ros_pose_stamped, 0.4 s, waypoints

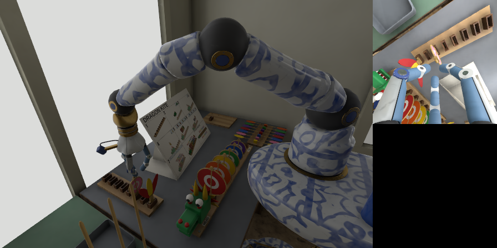R 562 239 144, 0 -1 -100, 51 -86 1, 22, tips 0 -19 146, 16 10 147, -16 9 146. Base. Camera 114 580 592, 50 -73 -46, -84 -54 -4
pose: {position: {x: 0.5620, y: 0.2391, z: 0.1438}, orientation: {x: 0.964, y: 0.267, z: -0.002, w: 0.005}}
gripper: {position: 0.0217}
thumb: {thumb_x: 0.0000, thumb_y: -0.0188, thumb_z: 0.1463}
index: {index_x: 0.0162, index_y: 0.0097, index_z: 0.1468}
middle: {middle_x: -0.0164, middle_y: 0.0094, middle_z: 0.1462}
base: {forward: 0.0000, left: 0.0000, turn_left: 0.000}

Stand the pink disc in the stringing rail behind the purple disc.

pose: {position: {x: 0.5685, y: 0.2501, z: 0.1341}, orientation: {x: 0.965, y: 0.262, z: 0.002, w: 0.004}}
gripper: {position: 0.0218}
thumb: {thumb_x: 0.0000, thumb_y: -0.0180, thumb_z: 0.1463}
index: {index_x: 0.0160, index_y: 0.0098, index_z: 0.1469}
middle: {middle_x: -0.0163, middle_y: 0.0097, middle_z: 0.1460}
